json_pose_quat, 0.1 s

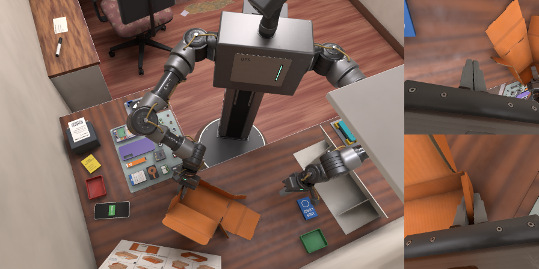R 565 -262 33, 59 -21 -78, -34 -94 0, 9. L 527 168 120, 14 -37 -92, 24 -89 39, 0. Base. Camera 931 -164 1352, -46 -3 -89, -11 99 3
{"right": {"position": [0.565, -0.262, 0.033], "rotation": [0.055, 0.930, -0.162, 0.325], "gripper": 0.009}, "left": {"position": [0.527, 0.168, 0.120], "rotation": [0.197, 0.971, 0.131, 0.044], "gripper": 0.000}, "base": [0.000, 0.000, 0.000]}

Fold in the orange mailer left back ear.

{"right": {"position": [0.562, -0.250, 0.030], "rotation": [0.050, 0.929, -0.149, 0.335], "gripper": 0.000}, "left": {"position": [0.529, 0.164, 0.120], "rotation": [0.197, 0.971, 0.127, 0.043], "gripper": 0.005}, "base": [0.007, 0.000, -0.025]}
